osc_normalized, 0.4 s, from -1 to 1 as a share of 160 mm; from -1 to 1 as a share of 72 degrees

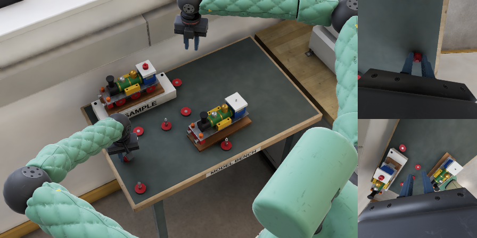R 835 -388 301, 0 0 -100, -80 -59 0, 23. L 792 -4 18, 0 0 -100, 51 86 0, 21. Base. Camera -73 438 1552, 45 -37 -81, -67 -74 -4

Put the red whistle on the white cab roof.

[0.000, 0.000, 0.000, 0.000, 0.000, 0.000, 0.57, -0.042, -0.095, 0.275, 0.001, 0.001, -0.028, 0.75, 0.000, 0.000, 0.000]
